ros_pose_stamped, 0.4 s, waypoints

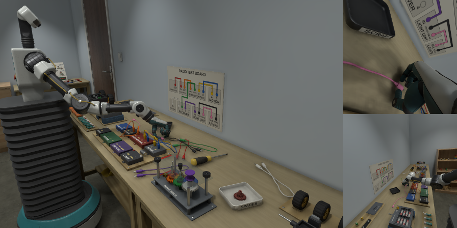R 521 -646 3, -6 -37 -93, 99 -14 0, 11, tips 17 29 106, 17 65 108, 6 43 74, -10 40 66, -21 39 60. Base. Camera -91 -1657 533, 53 79 -31, 83 -56 -3
pose: {position: {x: 0.5205, y: -0.6464, z: 0.0027}, orientation: {x: 0.741, y: 0.644, z: -0.146, w: 0.125}}
gripper: {position: 0.0106}
thumb: {thumb_x: 0.0174, thumb_y: 0.0286, thumb_z: 0.1063}
index: {index_x: 0.0174, index_y: 0.0651, index_z: 0.1081}
middle: {middle_x: 0.0064, middle_y: 0.0434, middle_z: 0.0741}
ring: {ring_x: -0.0098, ring_y: 0.0403, ring_z: 0.0659}
little: {little_x: -0.0210, little_y: 0.0388, little_z: 0.0596}
base: {forward: 0.0000, left: 0.0000, turn_left: 0.000}

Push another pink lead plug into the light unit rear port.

pose: {position: {x: 0.5199, y: -0.6469, z: 0.0965}, orientation: {x: 0.741, y: 0.644, z: -0.146, w: 0.125}}
gripper: {position: 0.0047}
thumb: {thumb_x: 0.0175, thumb_y: 0.0317, thumb_z: 0.1052}
index: {index_x: 0.0179, index_y: 0.0621, index_z: 0.1067}
middle: {middle_x: 0.0064, middle_y: 0.0434, middle_z: 0.0739}
ring: {ring_x: -0.0099, ring_y: 0.0406, ring_z: 0.0658}
little: {little_x: -0.0207, little_y: 0.0388, little_z: 0.0596}
base: {forward: 0.0000, left: 0.0004, turn_left: 0.000}
